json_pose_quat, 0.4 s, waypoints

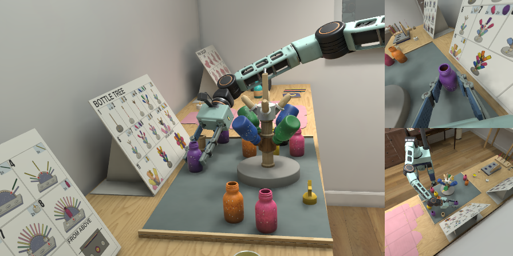R 678 317 51, 0 82 -57, 100 0 0, 43. Base. Camera 58 1218 458, 55 -79 -28, -83 -55 -8
{"arm": {"position": [0.678, 0.317, 0.051], "rotation": [0.328, -0.626, -0.628, -0.325], "gripper": 0.043}, "base": [0.000, 0.000, 0.000]}

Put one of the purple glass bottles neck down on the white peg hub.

{"arm": {"position": [0.678, 0.317, 0.055], "rotation": [0.327, -0.626, -0.629, -0.325], "gripper": 0.033}}
